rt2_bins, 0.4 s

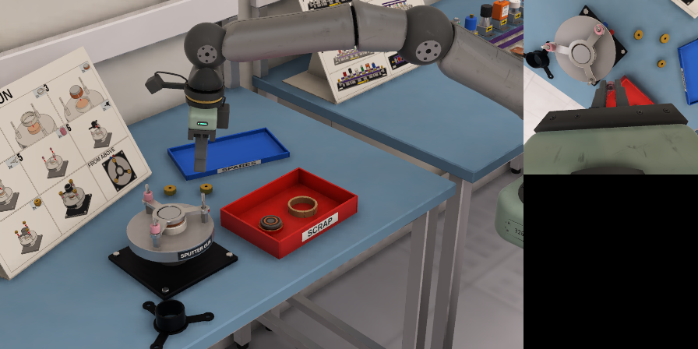R 613 -406 1031, 8 -7 -99, -66 -75 0, 14. Base. Camera 1445 669 1810, -58 -63 -51, -73 68 -2

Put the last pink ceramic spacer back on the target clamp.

0 148 156 121 128 128 119 255 128 128 128
